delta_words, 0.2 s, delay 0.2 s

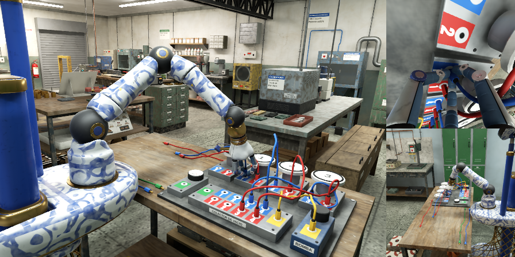R 216 448 997, 26 94 21, 76 -33 56, 7, tips 0 -9 141, 13 4 145, -7 8 144. Base. Camera 1363, 1 26 96, 100 -3 0

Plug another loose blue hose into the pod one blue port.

R down 16 tipleft 1 open 30t500525482i459480460m536476463 B500500500
